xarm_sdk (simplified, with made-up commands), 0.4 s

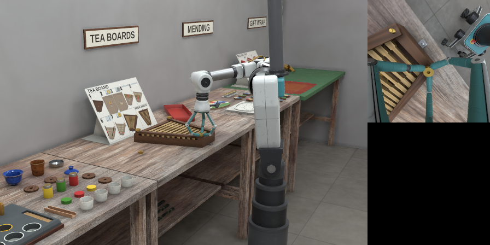R 352 -366 35, 1 1 -100, -6 100 1, 18, tips 0 -15 165, 15 2 165, -13 9 166. Base. Camera -27 1684 687, 21 -94 -26, -97 -22 1
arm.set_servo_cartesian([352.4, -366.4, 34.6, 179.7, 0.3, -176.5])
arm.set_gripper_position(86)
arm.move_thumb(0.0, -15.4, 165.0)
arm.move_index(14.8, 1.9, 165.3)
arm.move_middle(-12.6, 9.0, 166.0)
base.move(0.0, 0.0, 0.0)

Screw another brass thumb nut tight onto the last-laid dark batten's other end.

arm.set_servo_cartesian([351.8, -367.3, 36.5, 180.1, 0.0, -168.9])
arm.set_gripper_position(88)
arm.move_thumb(0.0, -16.7, 165.1)
arm.move_index(15.1, 2.5, 165.5)
arm.move_middle(-13.5, 9.1, 166.1)
base.move(0.0, 0.1, 0.0)
